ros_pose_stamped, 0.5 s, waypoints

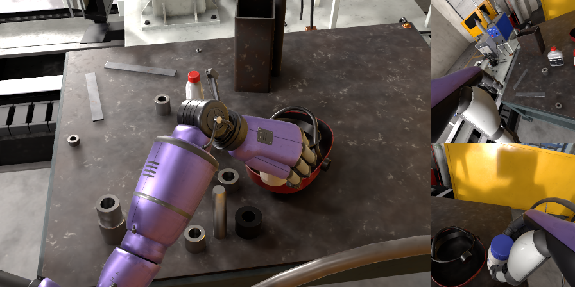R 864 -828 296, 40 19 -90, 48 -87 3, 70, tips 27 31 218, 37 128 219, 7 127 220, -22 121 213, -48 124 191. L 657 121 562, 0 0 -100, -100 0 0, 168, tips 26 19 216, 37 -182 218, 7 -183 219, -22 -184 213, -49 -181 180. Camera 5 -1315 1292, 56 45 -69, 61 -79 -2
right_pose: {position: {x: 0.8637, y: -0.8278, z: 0.2958}, orientation: {x: -0.942, y: -0.247, z: -0.222, w: 0.040}}
right_gripper: {position: 0.0703}
right_thumb: {thumb_x: 0.0265, thumb_y: 0.0312, thumb_z: 0.2175}
right_index: {index_x: 0.0366, index_y: 0.1279, index_z: 0.2194}
right_middle: {middle_x: 0.0068, middle_y: 0.1275, middle_z: 0.2197}
right_ring: {ring_x: -0.0216, ring_y: 0.1205, ring_z: 0.2127}
right_little: {little_x: -0.0481, little_y: 0.1243, little_z: 0.1908}
left_pose: {position: {x: 0.6568, y: 0.1208, z: 0.5623}, orientation: {x: -0.707, y: 0.707, z: 0.002, w: 0.001}}
left_gripper: {position: 0.1680}
left_thumb: {thumb_x: 0.0264, thumb_y: 0.0185, thumb_z: 0.2162}
left_index: {index_x: 0.0368, index_y: -0.1824, index_z: 0.2183}
left_middle: {middle_x: 0.0070, middle_y: -0.1830, middle_z: 0.2192}
left_ring: {ring_x: -0.0219, ring_y: -0.1839, ring_z: 0.2128}
left_little: {little_x: -0.0490, little_y: -0.1808, little_z: 0.1800}

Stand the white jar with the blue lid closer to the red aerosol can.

right_pose: {position: {x: 0.8082, y: -0.6328, z: 0.3078}, orientation: {x: -0.897, y: -0.382, z: -0.206, w: 0.086}}
right_gripper: {position: 0.0558}
right_thumb: {thumb_x: 0.0278, thumb_y: 0.0538, thumb_z: 0.2143}
right_index: {index_x: 0.0360, index_y: 0.1140, index_z: 0.2171}
right_middle: {middle_x: 0.0071, middle_y: 0.1197, middle_z: 0.2180}
right_little: {little_x: -0.0481, little_y: 0.1241, little_z: 0.1908}
left_pose: {position: {x: 0.6567, y: 0.1209, z: 0.5626}, orientation: {x: -0.707, y: 0.707, z: 0.000, w: 0.002}}
left_thumb: {thumb_x: 0.0262, thumb_y: 0.0184, thumb_z: 0.2162}
left_index: {index_x: 0.0369, index_y: -0.1823, index_z: 0.2183}
left_middle: {middle_x: 0.0070, middle_y: -0.1829, middle_z: 0.2193}
left_little: {little_x: -0.0491, little_y: -0.1808, little_z: 0.1800}
